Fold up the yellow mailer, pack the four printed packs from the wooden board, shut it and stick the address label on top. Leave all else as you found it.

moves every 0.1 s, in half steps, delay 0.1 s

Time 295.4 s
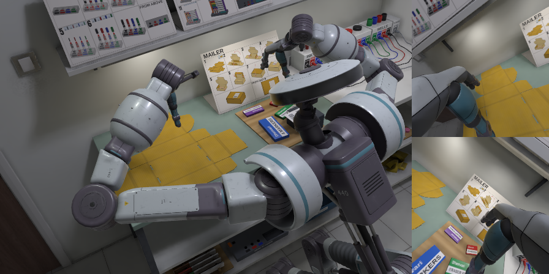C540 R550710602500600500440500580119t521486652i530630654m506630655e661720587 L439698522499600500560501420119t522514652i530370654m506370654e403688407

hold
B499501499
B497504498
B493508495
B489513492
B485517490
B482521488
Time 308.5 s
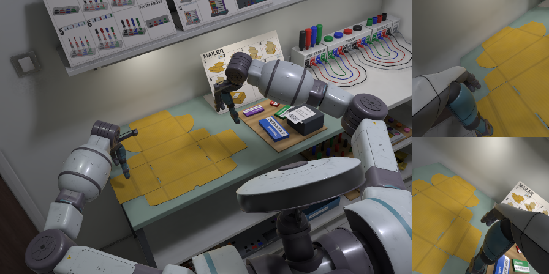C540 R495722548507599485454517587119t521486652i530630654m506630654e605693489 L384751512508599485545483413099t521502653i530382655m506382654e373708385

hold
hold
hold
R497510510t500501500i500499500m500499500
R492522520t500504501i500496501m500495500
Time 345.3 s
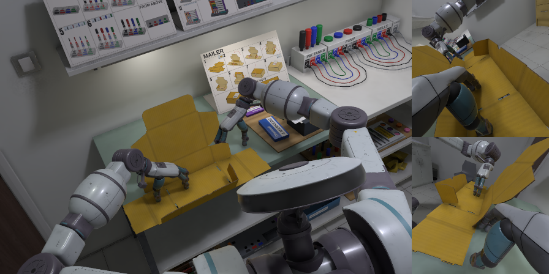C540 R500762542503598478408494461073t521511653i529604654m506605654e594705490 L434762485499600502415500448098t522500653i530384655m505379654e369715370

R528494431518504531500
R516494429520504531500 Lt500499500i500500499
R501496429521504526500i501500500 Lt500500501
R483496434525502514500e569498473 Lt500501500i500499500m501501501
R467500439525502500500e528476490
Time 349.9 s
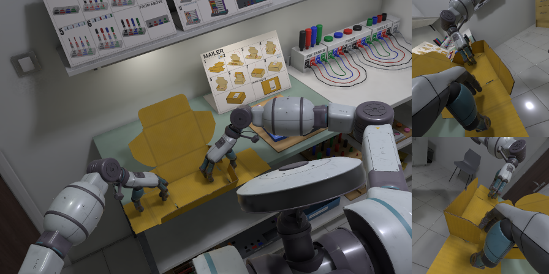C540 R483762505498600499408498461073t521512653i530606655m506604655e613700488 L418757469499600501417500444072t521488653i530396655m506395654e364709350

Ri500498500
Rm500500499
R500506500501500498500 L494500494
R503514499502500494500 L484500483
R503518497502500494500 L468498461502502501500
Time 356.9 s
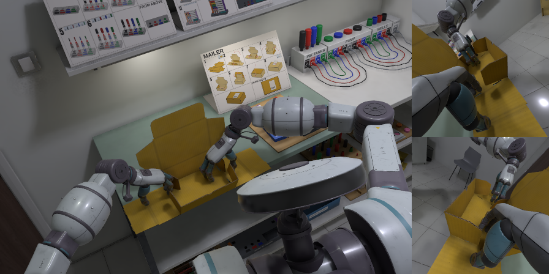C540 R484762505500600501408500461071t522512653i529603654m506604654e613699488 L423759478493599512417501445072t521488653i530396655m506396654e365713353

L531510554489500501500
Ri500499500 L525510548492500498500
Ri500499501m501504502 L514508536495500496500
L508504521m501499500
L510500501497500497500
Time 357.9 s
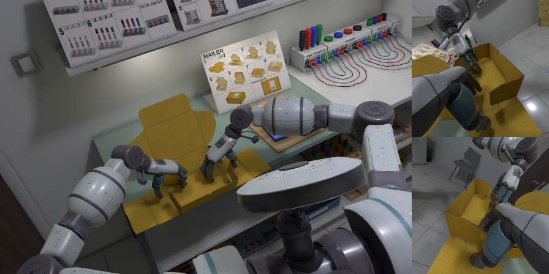C540 R484762505499600500408500461072t522512653i530603655m506605655e613700488 L436756481498600500416499445072t521488653i530396655m506395654e368714369

L506484487
Rm500503501
hold
Ri500501500
hold
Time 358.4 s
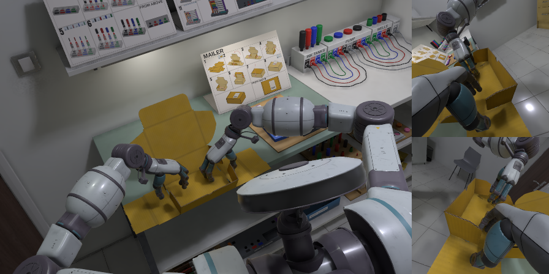C540 R484762505500600501408500461072t522512653i530603654m506605654e613699488 L437753479498600499416498445072t521488653i530396655m505395654e368712367

hold
hold
Ri500501501
Le504524501
Le507540504
Rm500502501 Le509548505
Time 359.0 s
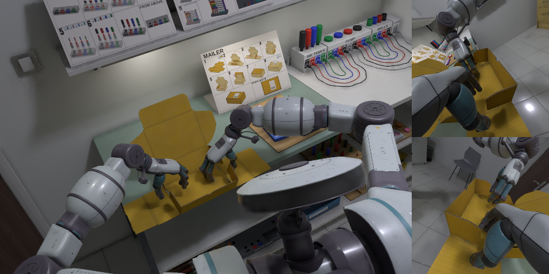C540 R484762505500600501408500461072t522512653i530604655m506605654e613699487 L437752479498600499416498445072t521488653i530396655m505395654e368713367

Le509544505
Le511546505
Rm500502501 Le513546506
Le514546509
Le516548509
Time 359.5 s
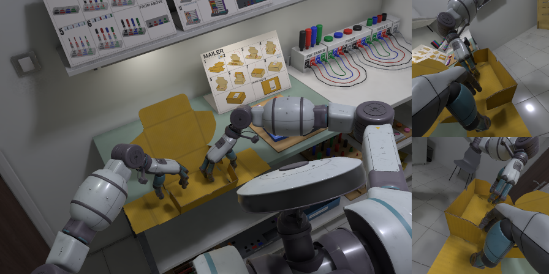C540 R484762505500600500408500461072t522512653i530604655m506605655e613700488 L437753479498600499416498445072t521488653i530396655m505395654e370725369

Ri501502500 Le516548509
Rm500501501
hold
hold
hold
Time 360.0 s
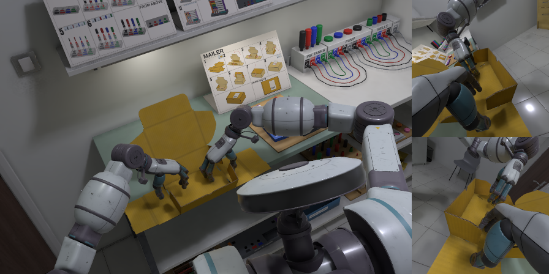C540 R484762505500600500408500461072t522512653i530604655m506605654e613700488 L437753479498600499416498445072t521488653i530396655m505395654e373733370

L499490502t500502500i500498500m500498500
L499472502t500506500i500494500m500495500
L499450502499500497500t500509500i500491500m500491500
Ri501503500 L497434501499498496500t500511500i500490500m500490500
L493430502494496492500t500511500i500490500m500489500
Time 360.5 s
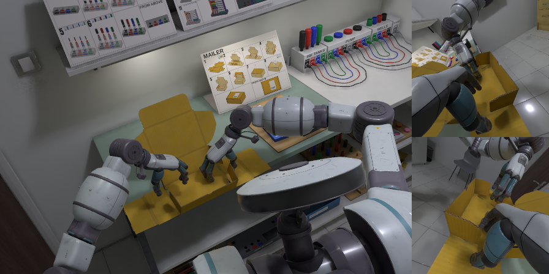C540 R484762505500600500408500461072t522512653i530604655m506605655e613700488 L437745479499600499416499445086t521495653i530388655m505388654e373732372

L489438501490492486500t500511500i500490500m500489500
L484458499485490481500t500510499m500489500
Rm500500501 L478478495480486477500t501509499i500491499m500490500
Ri500502500 L473494494476484476500i500493499
L471500493473484473500
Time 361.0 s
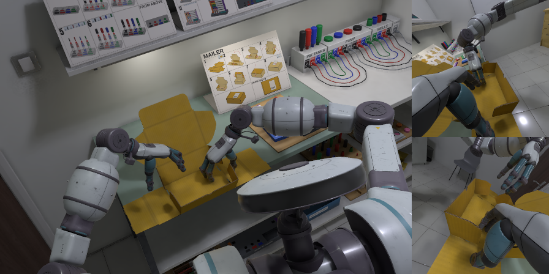C540 R484762505500600501408500461072t522512653i530604655m506605654e613700488 L435733477514598488422504438119t521512652i530372654m505371655e373729374

L471504493473484473500t500501500
L473506494473484473500
L473506494473484473500
L473504494473482473500
L471506491475482473500
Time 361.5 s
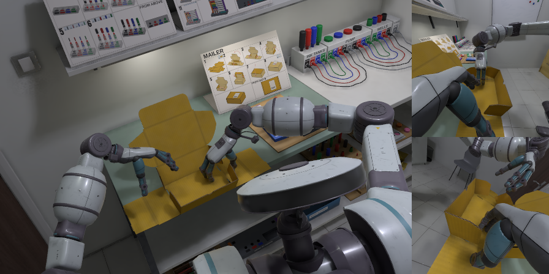C540 R484762505499600501408500461072t522512653i530604655m506605654e613700488 L429733474537588472432506427119t522514652i530370654m505370655e372731371

L471506491475482473500e495504475
L471508491473484473500e496504474
Rm500500501 L473506492473484473500
L479506493475482471500
L485506495479480473500
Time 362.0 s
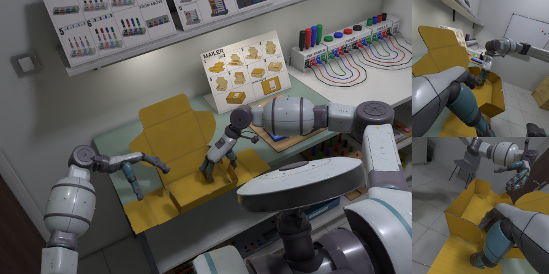C540 R484762505500600501408500461072t522512653i530604655m506605654e613699488 L423733471564566461446502416119t522514652i530370654m505370655e371732365

Ri500503500 L494504498481478473500
L501502503484476472500
L509500505486472472500
L513502506486470472500
L517500507486472472500
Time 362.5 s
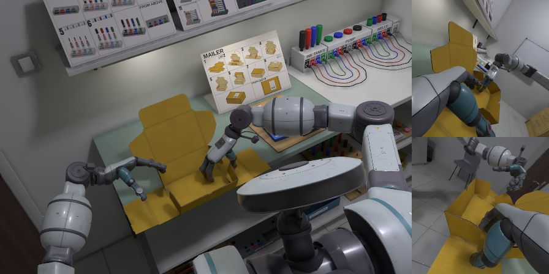C540 R484762505499600500408500461072t522512653i530604654m506605654e613700488 L424732471585543469465500406119t522514652i530370653m505370654e371736355

L517502507487472473500
L517500507487470473500e494496444
L517500507489468474500e495492442
L518502510490468478500e496490446
Rm500499501 L521504513493466481500e496488446
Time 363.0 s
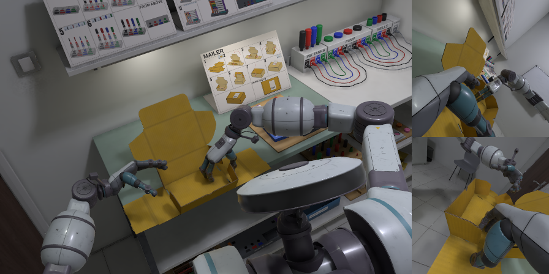C540 R484762505500600501408500461072t522512653i530604654m506605654e613700488 L429731473597519489490495401119t522514652i530370653m505370654e370736342

L522506515496462486500e498490447
L524508518499460491500e503500451
L525508520502458494500
L525508520502458494500
Ri499503500 L523508520502462494500
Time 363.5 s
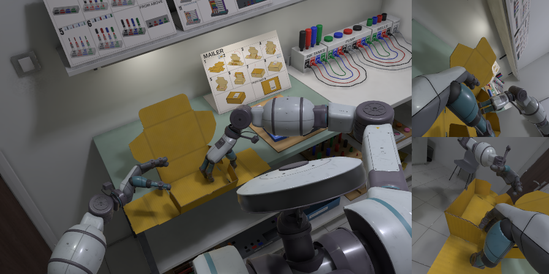C540 R484762505500600501408500461072t522512653i530604654m506604654e613699488 L435731479597510521522493403119t522514652i530370653m505370654e370735330

L520506517501468496500
L515506513501476498500
L510502509501484498500
Rm501500501
hold
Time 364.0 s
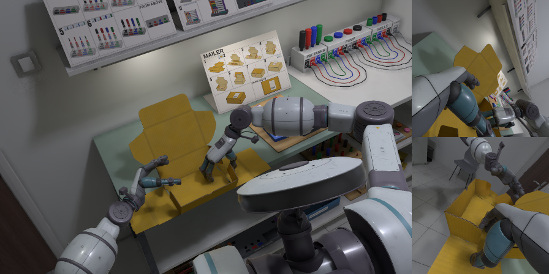C540 R484762505500600501408500461072t522512653i529604654m505604654e613699488 L439732483590507542542493410119t522514652i530370653m505370654e368726328

Ri500503500
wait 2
Ri501502501 Lt500501500i500498500
Rm501499502 Lt500508497i500490495m500494497
Lt498518491i500480488m501489493
Lt499525485i500474481m501480486
Ri500502500 Lt499522483m500480483
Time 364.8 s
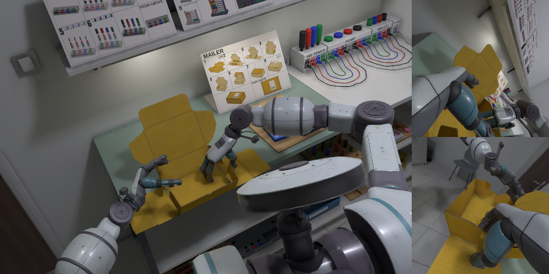C540 R484762505499600501408500461072t522512653i530604655m506604655e613699488 L439732483590507542543493410119t521522649i530361650m505364651e367726328

Rm500500501 Lt500513487i500490490m500486488
Lt501506492i500495494m500490491
Lm500494495
Ri500502499
L499504502
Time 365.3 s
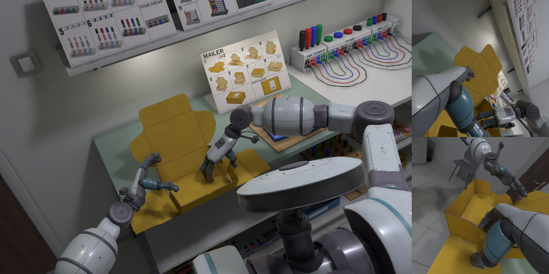C540 R484762505499600501408500461072t522512653i530604655m506604655e613699488 L439732483590507542543493410119t521544630i530341631m506341633e367726328

Rm500500501 L501516503
Ri500499500 L502532501
Rm500501500 L503540499
L503538497
Ri500498500m500501501 L507524492
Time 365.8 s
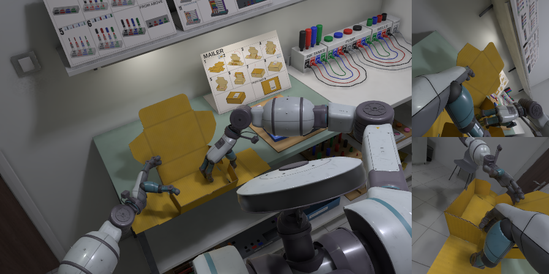C540 R483762505499600501408500461072t522512653i530606654m506604654e613699487 L439737483590507542543493410119t521544630i530340631m506340631e369730327

L512512483
Rt500499500 L513504477
L517506474
Ri500497500 L517510472503500503500
Ri500497501 L517514474507500504500
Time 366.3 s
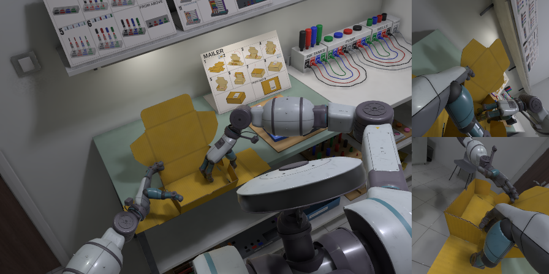C540 R483762505500600501408500461073t522512653i530606654m506604654e613699488 L442740478590507542543494410119t521544630i530340631m508340631e370731323

Ri500496501 L513522477515500505500m497500501
Rm500502502 L509526484520500508500
L505534489526500510500m497501501
Ri500496500m500502501 L503534497528500511500e590652480
Ri500496500 L500536500521500507500e579624487
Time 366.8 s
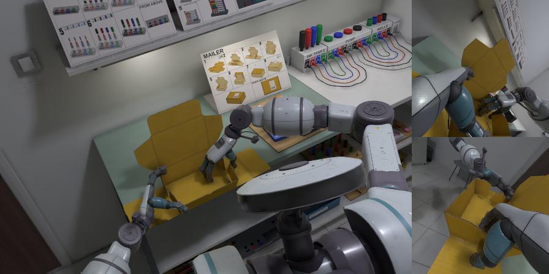C540 R484762505499600500408500461073t521512653i530605655m506604655e613699488 L445744472590508544543511410119t522544630i530340631m506339632e379751316

Ri500496500 L499532502511500504500m498501500e556578494
L503526505t497499501
L499520504501500498500t499500500m494501500
Ri501495500m501503501 L499516504
hold
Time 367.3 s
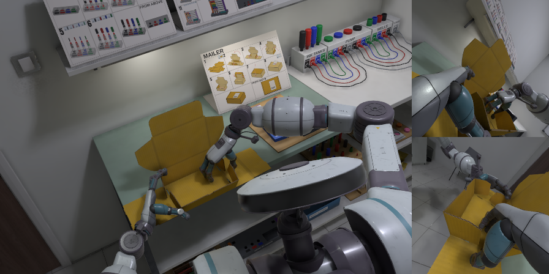C540 R484762505499600501408500461073t521511653i529605655m505604655e613699488 L445749472589508545542525413119t521544630i530340631m510339631e392770314

Lm492502501
Lm491502501
hold
R504514501i500494500 Lm490502501
R502504501m500504501 Lm489502501
R502482501
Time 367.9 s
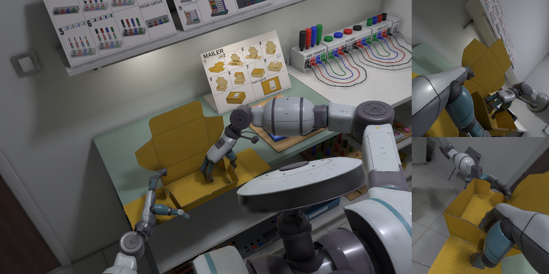C540 R484762505500600501408500461072t521511653i530604655m506604655e613699488 L445750472589508545542526413119t521545630i530340631m509339631e393772314

R500452500i500498499e493466502 Lm489503501
R502420501501498498500i500503499m500499499e500454500 Lm488503501
R508404500499498502500i500505500m500497499e509454497
R522408505496500505500e523466493 Lm488503501
R543426516495500509500e544482487
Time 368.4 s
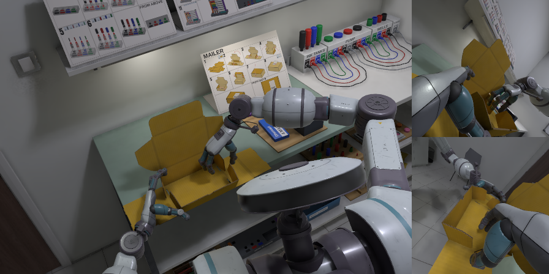C540 R485748505501600501408501460072t521511653i530602654m506606655e614692487 L445750472589508545542527413119t521545630i530340631m507339631e393772314

R570452524492500512500e574506477
R594478534491502516500e594526468
R608500536492508520500e610540457 Lm489503502
R613520533492514520500e617544446 Lm488503502
R615532528493518521500e621544435
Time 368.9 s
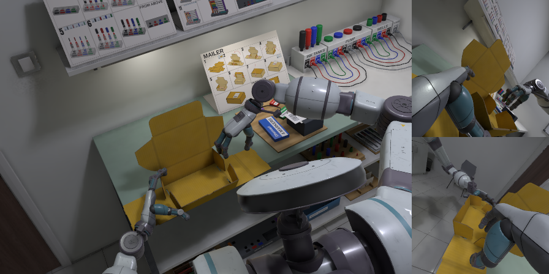C540 R503737510488599496408488462073t521511653i530604655m506605655e633694481 L445749472589508545542527413119t521545630i530340631m506340631e394772314

R612542522493522521500e619544426
R610544522493526523500e613538420
R609548519491526522500e603538417
R603552518493524523500e593534416
R591564510494520527500e580538418 Lm489502500
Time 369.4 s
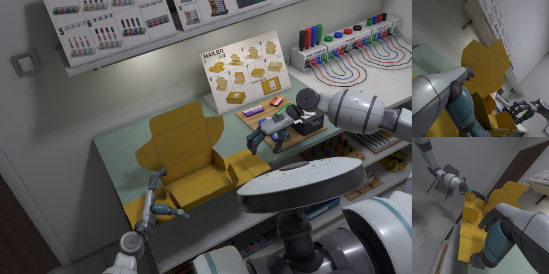C540 R531746515468595495407468482073t521511653i530604655m506604655e662704462 L445749472589508545542528413119t521545630i530340631m506340632e394772314

R575580500495514530500e562540429
R558596495495506530500
R535606490496502526500
R512612489498500520500
R493600487498500512500
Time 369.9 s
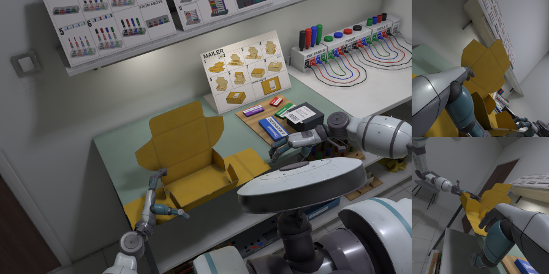C540 R548762515448585496415448493073t521511653i530604655m506604655e676715446 L445749472589508545542527413119t521545630i530340631m505339631e393772314

R478570485
R471526485e492528500
R474476490e497518497 Lm490503501
R482440492e502508494
R483418495501496498500m500504500e502494501 Lm491504502
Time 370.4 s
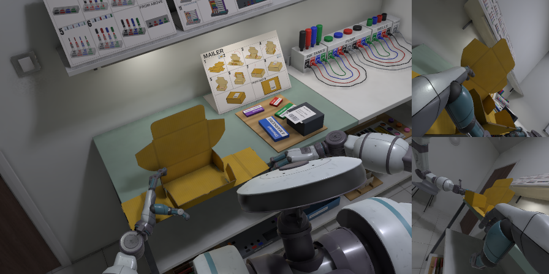C540 R545779512441581495419441494071t521511653i530604655m506602654e675725444 L445750472589508545542527413119t521545630i530340631m504338631e394772314

R478414497501492496500e494484513 Lm492505502
R470416501500488494500m500504500e480480531
R458420508500484494500e465484546
R445428516500480492500e447490561
R433432525503478490500m500503501e431490573 Lm492506503
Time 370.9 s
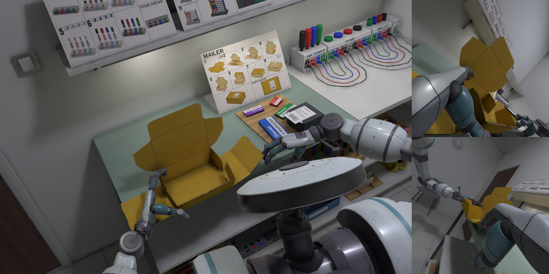C540 R539757511444582492418443488072t521511653i530604655m506604654e672722449 L445750472589508545541527413119t521545630i530340631m505338630e394772314

R427440527501478490500e419490579 Lm493506503
R422442528501480490500e415486576 Lm493507503
R419448525503482490500e410482574
R416452520503482490500e410480568
R414460515504484489500m499500499e407478563 Lm492504502
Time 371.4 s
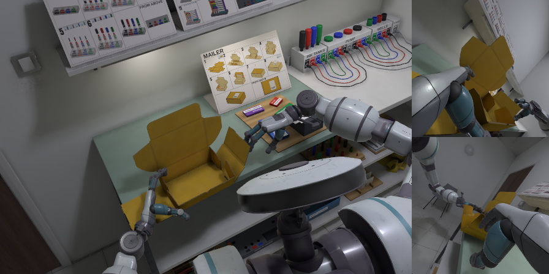C540 R521742517452586484418449472073t521511653i530604655m506606655e653719467 L445750472589508545542527413119t521545630i530340631m506340631e394772314

R413468511505486489500e412478554
R411476504505492491500m499501500e419476546
R414488494504494493500m500502500e428486536
R421500484502496494500e439492527
R430510476501496496500e452496521 Lm493503502
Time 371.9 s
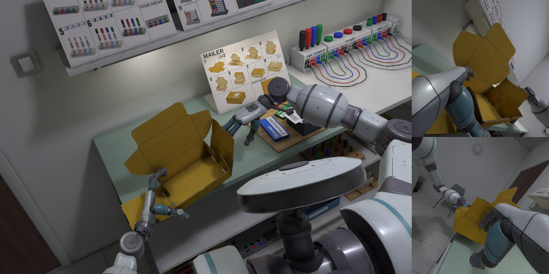C540 R500734518461590482418456462072t521511653i530604655m505604654e631714480 L445750472589508546542527413119t521545630i530340631m505341631e393772314

R439520475503496499500
R451524476
R464526480m501503501
R476524484m501505501 Lt501499500m495502502
Ri500503500m502506501
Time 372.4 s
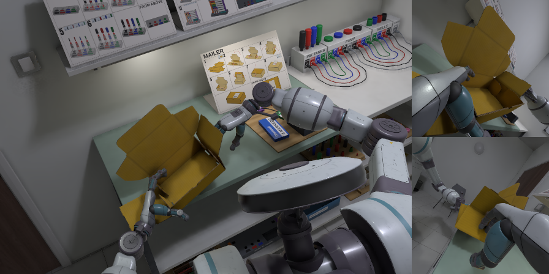C540 R488736514460590481419456461070t521511653i530601654m505601654e623716483 L444750472589509545542526413119t520545630i530340631m504341632e393771313

Ri500505500m502506501 Lm496501502
Ri500507501 Lt502499501
Rm502507501 Lm497502502
R488516490502496492500i500509501 Lt503499501m497503501
R488514490m502508500 Lm497503501
